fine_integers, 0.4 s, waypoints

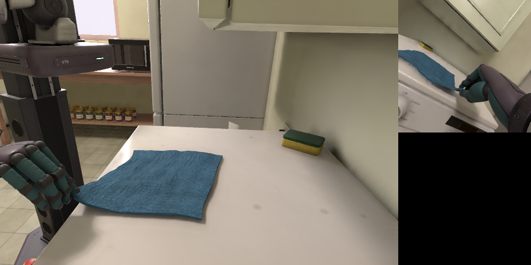R 486 -291 892, 64 30 -71, 64 31 70, 0, tips 14 40 125, 20 53 126, 4 46 125, -13 47 121, -28 49 110. Camera 814 -469 1135, -42 82 -39, 88 47 3
48562,-29129,89171,13744,21832,8962,0,1419,3969,12460,2049,5333,12649,374,4641,12474,-1284,4747,12117,-2763,4860,10951

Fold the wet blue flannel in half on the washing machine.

48841,-28931,90121,13986,22228,8453,0,1641,5540,11906,1959,3909,12174,414,4429,12352,-1284,4740,12118,-2750,4900,10949
